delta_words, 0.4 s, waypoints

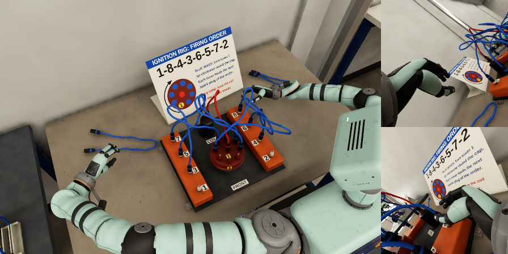R 215 931 774, -74 3 -67, -66 9 74, 23, tips 13 22 104, 20 57 106, 6 57 105. L -274 812 445, 30 66 69, -30 75 -59, 22, tips 13 -22 105, 20 -57 105, 5 -57 105. Base. Camera 1052, -2 83 56, 100 3 0

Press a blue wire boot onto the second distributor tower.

R right 32 up 3 near 3 tipaway 24 ccw 5 tipright 13 open 1t500500500i500500500m500500500 L right 0t500500500i500500500m500500500 B500500500
